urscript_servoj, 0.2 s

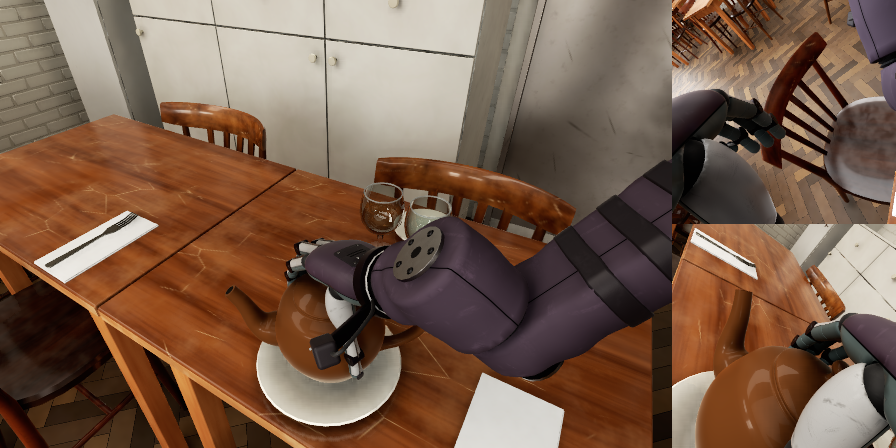R joints -19 44 -34 98 -76 43 123, 695 -424 843, 8 -24 -97, 33 -91 25, 114, tips 15 -29 135, 22 112 140, 4 115 139, -12 114 134, -28 107 120. L joints -86 47 -55 95 -3 38 42, 559 -113 1000, 0 0 -100, -100 0 0, 114, tips 15 24 137, 21 -109 141, 4 -109 141, -13 -110 136, -28 -111 118. Torso joints 414. Camera 753 -88 1238, -18 -79 -59, -97 23 -1
servoj([-0.3284, 0.7607, -0.5978, 1.7029, -1.3214, 0.7573, 2.1500]) # right
rq_move(0) # right
set_thumb([0.015, -0.029, 0.135]) # right
set_index([0.022, 0.112, 0.140]) # right
set_middle([0.004, 0.115, 0.139]) # right
set_ring([-0.012, 0.114, 0.134]) # right
set_little([-0.028, 0.107, 0.120]) # right
servoj([-1.4987, 0.8218, -0.9657, 1.6568, -0.0492, 0.6597, 0.7304]) # left
rq_move(0) # left
set_thumb([0.015, 0.024, 0.137]) # left
set_index([0.021, -0.109, 0.141]) # left
set_middle([0.004, -0.109, 0.141]) # left
set_ring([-0.013, -0.110, 0.136]) # left
set_little([-0.028, -0.111, 0.118]) # left
set_torso([0.414])

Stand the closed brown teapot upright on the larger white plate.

servoj([-0.3304, 0.7614, -0.6006, 1.7060, -1.3307, 0.7546, 2.1635]) # right
rq_move(3) # right
set_thumb([0.011, -0.002, 0.142]) # right
set_index([0.020, 0.088, 0.143]) # right
set_middle([0.005, 0.099, 0.140]) # right
set_ring([-0.011, 0.106, 0.136]) # right
set_little([-0.027, 0.108, 0.120]) # right
